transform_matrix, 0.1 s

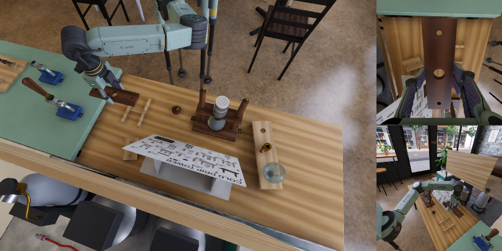R 738 -62 243, 0 0 -100, -100 -3 0, 57. Base. Camera 1013 364 843, -36 -15 -92, -31 95 -3
matrix: 0.033 -0.999 0.001 0.738 -0.999 -0.033 0.002 -0.062 -0.002 -0.002 -1.000 0.243; gripper: 0.057
base: 0.000 0.000 0.000

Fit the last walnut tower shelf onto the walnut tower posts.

matrix: 0.034 -0.999 0.002 0.738 -0.999 -0.034 0.004 -0.062 -0.004 -0.002 -1.000 0.272; gripper: 0.048
